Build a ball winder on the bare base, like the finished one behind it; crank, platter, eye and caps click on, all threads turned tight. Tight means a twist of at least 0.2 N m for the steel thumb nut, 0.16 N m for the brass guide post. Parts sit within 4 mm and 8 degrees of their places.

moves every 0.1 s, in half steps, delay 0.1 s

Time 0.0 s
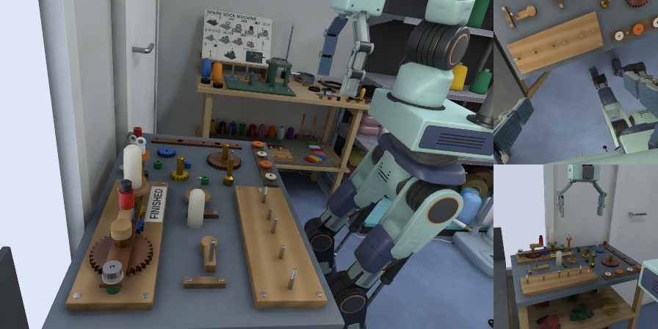C527 R547533401501600500493500600138e607425454

hold
B505498503
B518494511
B531490519
B537488522
B533489520
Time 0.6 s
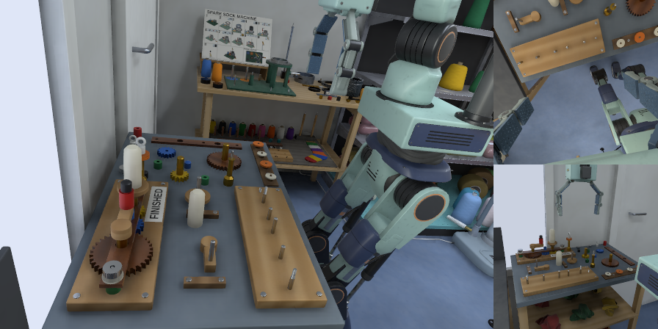C527 R539533400501600500488500599138e596425455

B520493512
hold
hold
hold
hold
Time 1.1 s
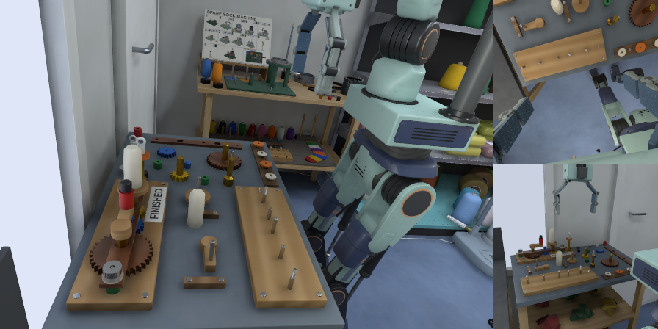C527 R536532400501600500486500599138e591425456

hold
hold
R483488513
R464478528499500502475
R438484545
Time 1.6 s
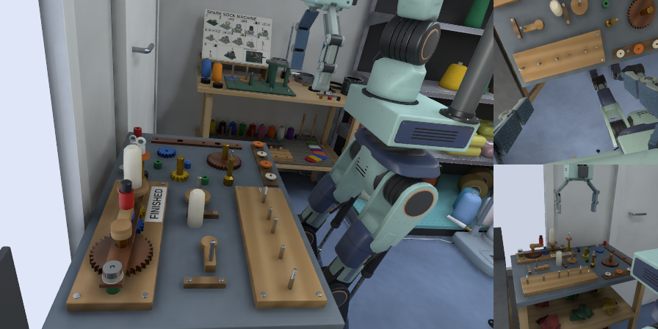C527 R532530403500600500486500599138e591425457

R421498558500500500460
R416512563503500499460
R416522563502500501460
R421540558500500500460
R428556553500500500460
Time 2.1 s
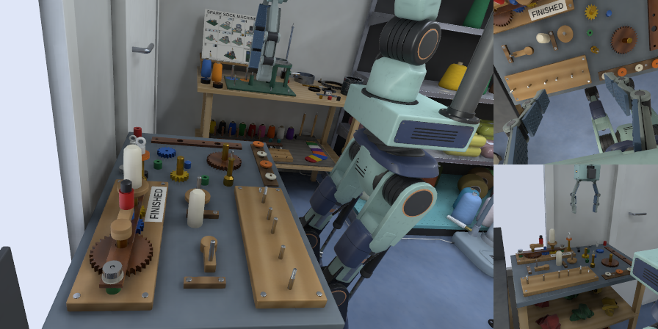C527 R510534419501600500486500599079e580428456

R435574546501500503460
R450584536501500503472
R461594528
R467602522
R477602517
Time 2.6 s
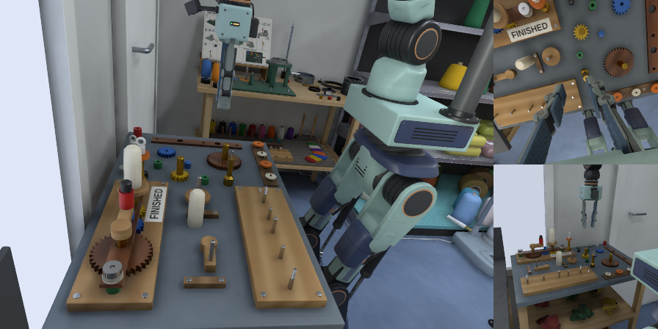C527 R496559429501600500486500599036e562436452

R483604513
R486604508
R490608506
R494606503
R496596502
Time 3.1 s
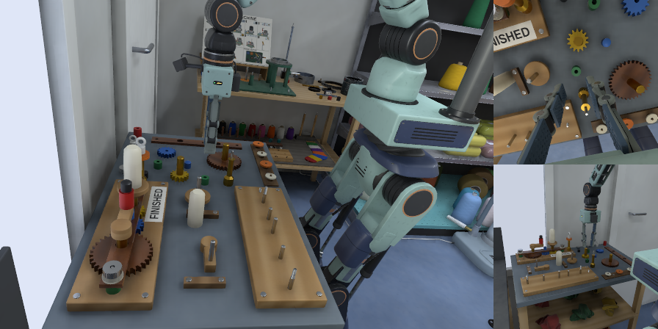C527 R492588432501600501486499599036e546450448

R497574501
R498552499
R500528500
hold
hold
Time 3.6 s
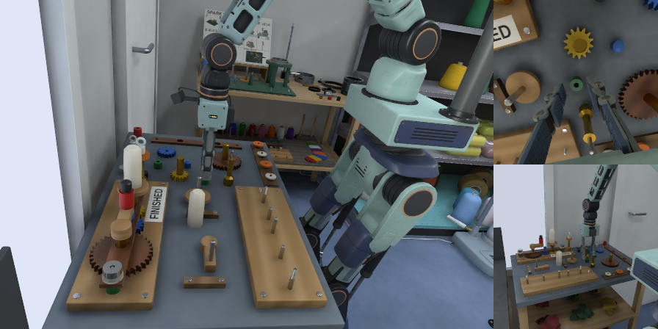C527 R492601432500600501486500599036e540458446

hold
R500512500498500499500
R499524502
R499528502
R500522500
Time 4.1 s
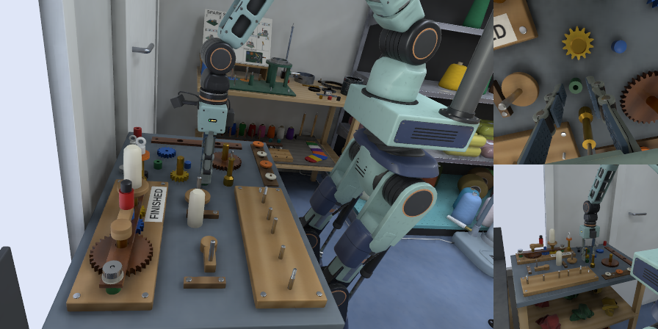C527 R492605432501600500486500599036e538461446

R500512500
hold
hold
R500500500500500500473
hold
hold
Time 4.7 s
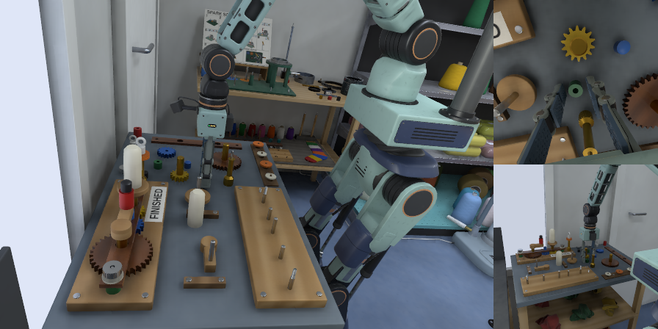C527 R492606432501600500486500599032e537462446

hold
hold
hold
hold
hold
R501472498
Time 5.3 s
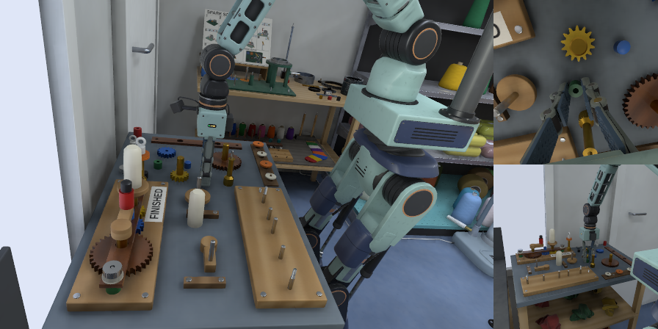C527 R492606432501600500486500599021e537462446

R507444495
R526430487
R546430476
R563444462
R577464454
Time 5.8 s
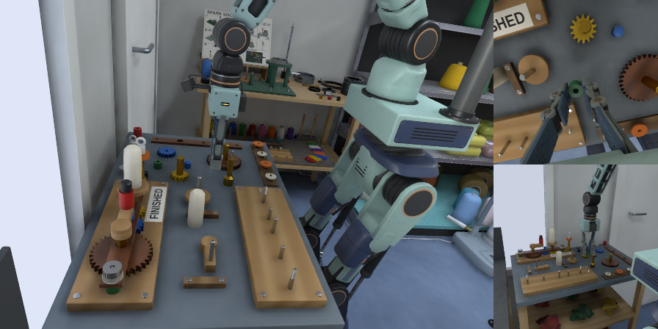C527 R501589427500600500486500599021e549448445

R583480451
R584488449
R581496452
R576502456
R558508466
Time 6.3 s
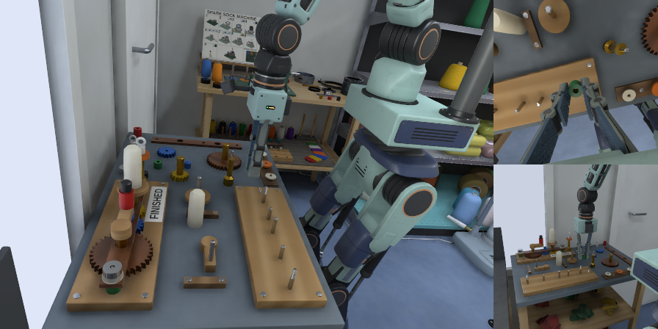C527 R524586414500600500486500599021e563441438

R534512480
R514510492
hold
hold
R500500500
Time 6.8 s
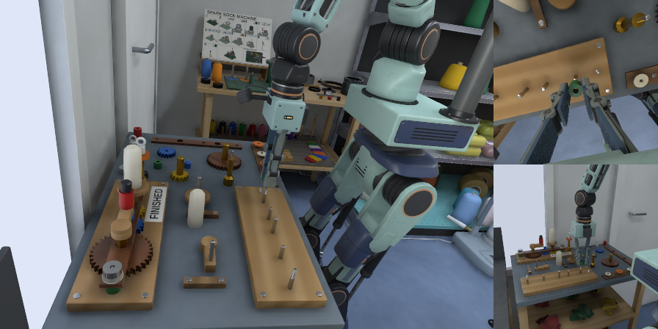C527 R528588411501600500486500599021e564442435

hold
R500504500
R500508500
R500510500
R500510500
R500510500
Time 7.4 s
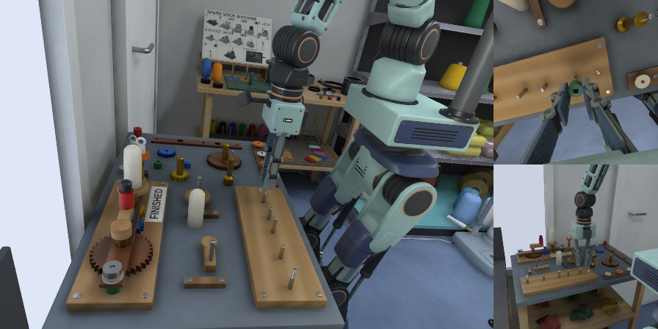C527 R528590411501600500486500599021e563443435

R500510500
R500510500
R500510500
R500510500
R500510500
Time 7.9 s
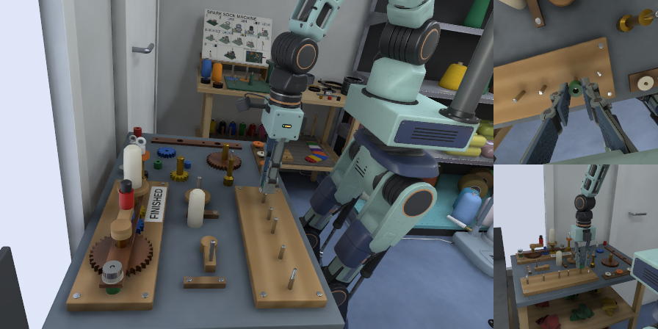C527 R528593411501600500486500599021e561445433

R500512500
R500512500
R500510500
R500510500
R500512500
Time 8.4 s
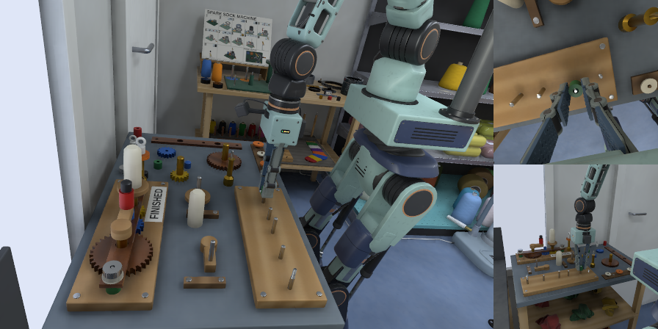C527 R528596411500600500486500599021e559447432

R500512500
R500510500
R500510500
R500512500
R500512500
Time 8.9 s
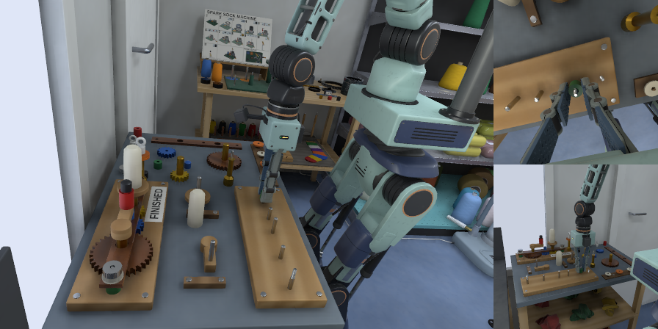C527 R528599411500600500486500599021e557449431

R500510500
R500510500
hold
hold
hold
R500500500500500500511
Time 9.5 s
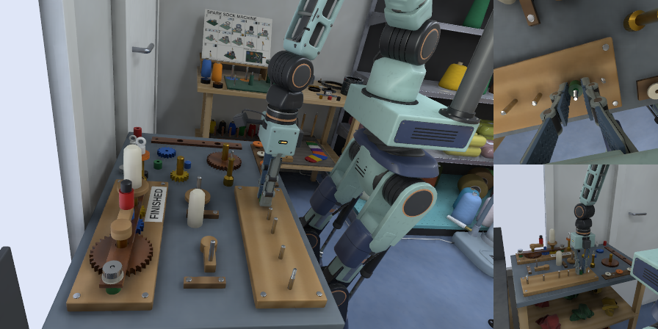C527 R528601411500600500486500599021e556450430

hold
hold
hold
hold
hold
R500470500
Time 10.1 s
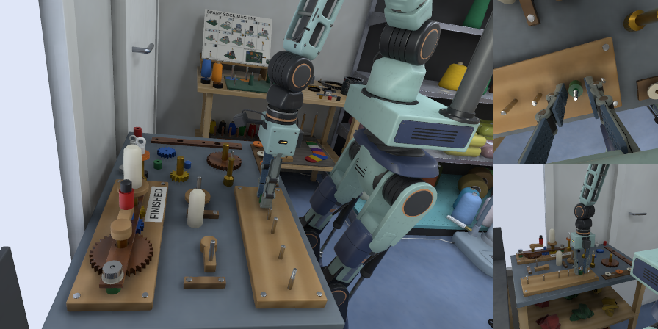C527 R528601411500600500486500599032e556450430

R497440501
R480426511
R455434523
R427460535
R411488543
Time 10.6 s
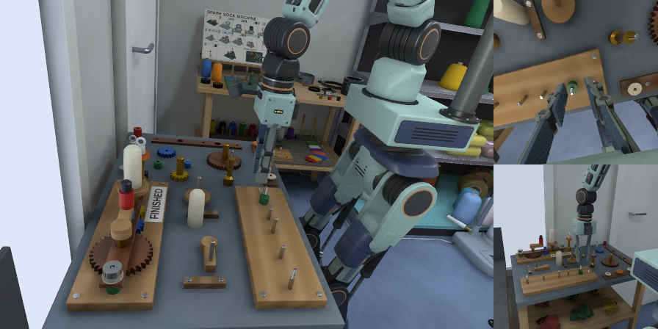C527 R519585415500600500486500599032e561442439

R399500548502500501500
R401500549502500501503
R404500547
R402500547499500502504
R403504548
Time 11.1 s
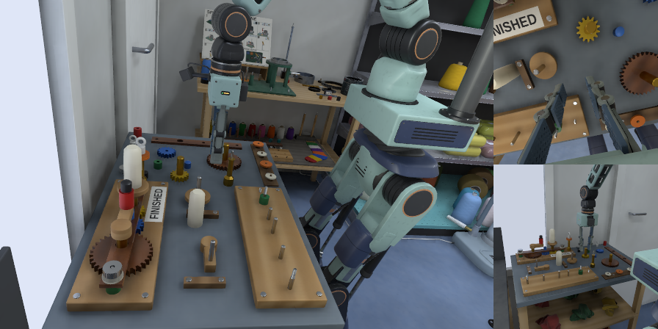C527 R492585429501600500486500599036e547450447

R406506548
R405512545502500501500
R405520545
R413536543
R429548536
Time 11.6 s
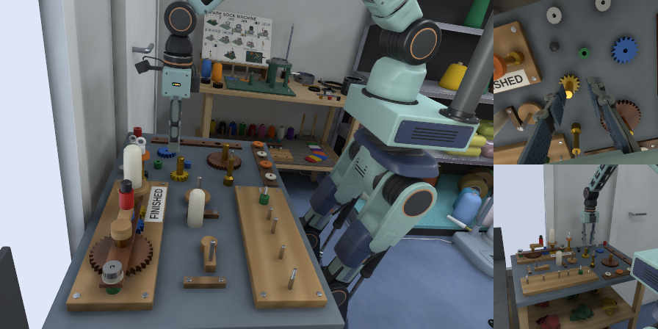C527 R466590441501600500486500599036e532465453

R456552521
R479548509
R495528501
R500508500
hold
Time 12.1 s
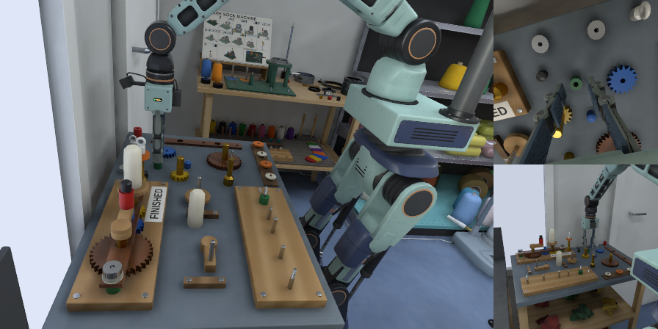C527 R460600444501600500486500599036e527475455

hold
R498514499
R498528499
R500530500
R500524500
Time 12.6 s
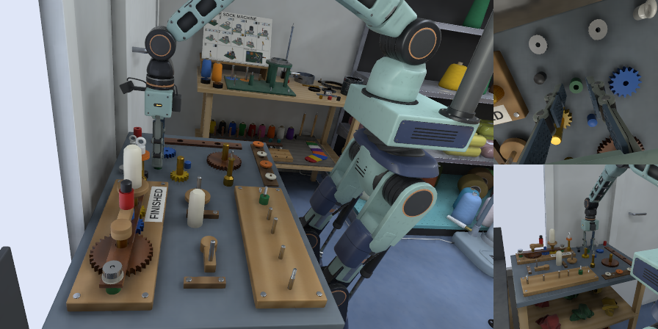C527 R460605444501600500486500599036e526478454

R500514500
hold
hold
R500498500500500500473
hold
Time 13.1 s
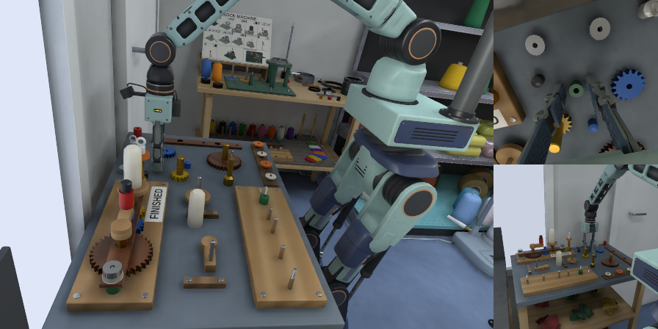C527 R460606444501600500486500599035e525479454

hold
hold
hold
hold
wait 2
R504470498
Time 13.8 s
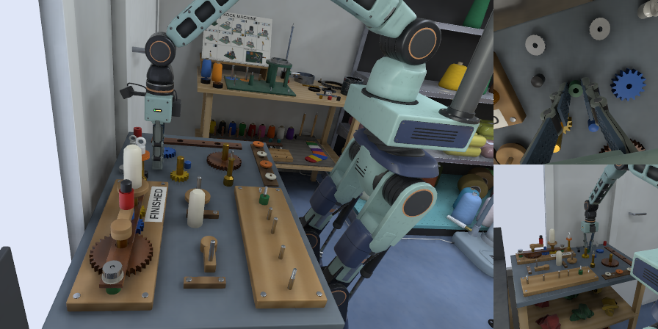C527 R460606444500600500486500599021e525479454

R510440490
R529430466
R547438442
R559452425
R565466422
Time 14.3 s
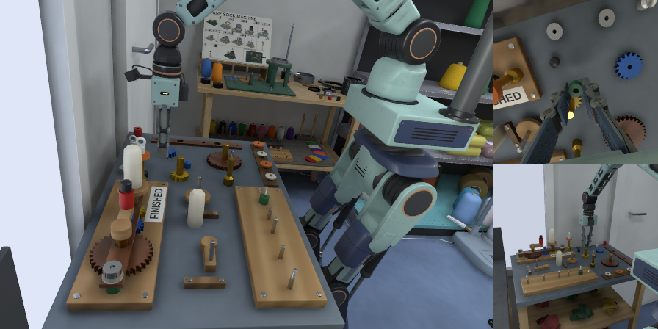C527 R467591435500600500486500599021e534464449

R568476417
R567482414498500499500
R567488414
R570492413
R570494413
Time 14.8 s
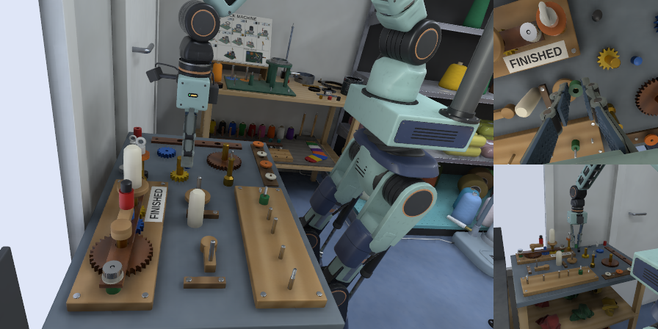C527 R486586412500600500486500599021e546455437

R569496415
R569498415
R569500415
R567500414
R569500415
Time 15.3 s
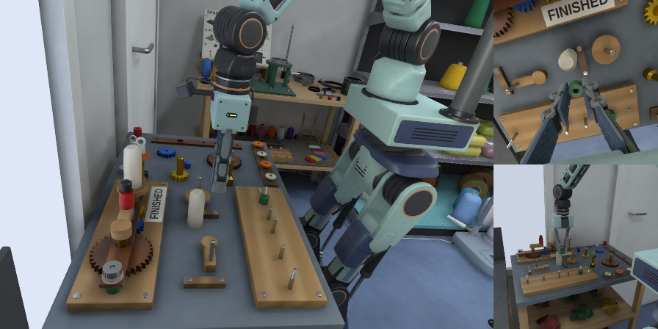C527 R505585388500600500486500599021e556454425

R570500413
R570500413
R569500415
R569500415
R566500416
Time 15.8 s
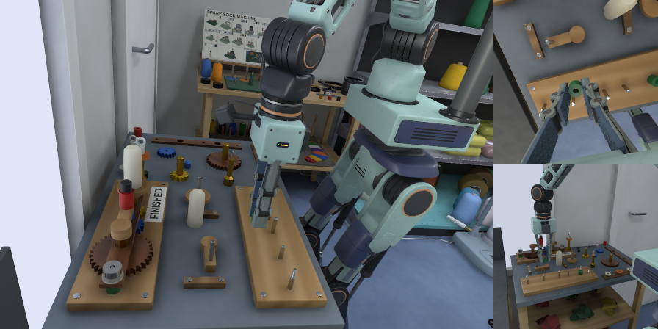C527 R524585365500600501486499599021e567456413

R561504425498500499500
R545514445
R528522467
R511516485
R503506495
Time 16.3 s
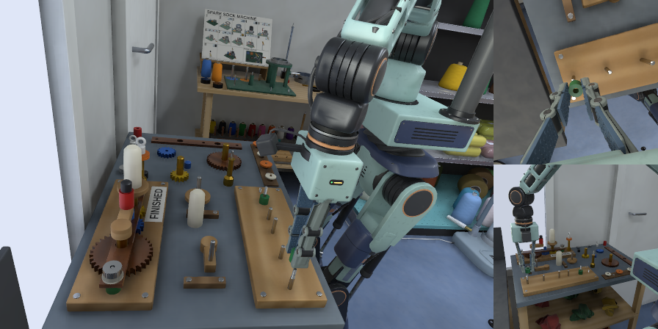C527 R536588349500600500486500599021e572461406

hold
hold
R500500500
R500502500
R500506500
R498510499
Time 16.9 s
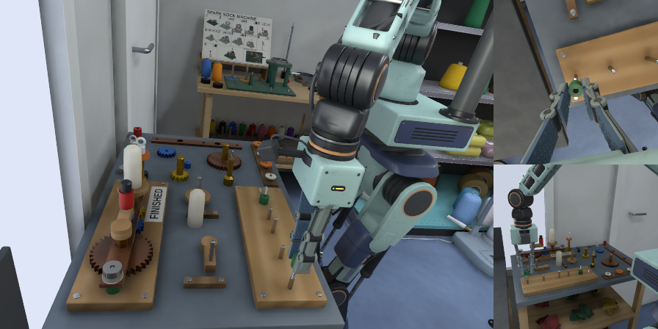C527 R537589349500600500486500599021e572461406

R498512499
R500510500
R502510501
R502512501
R500512500
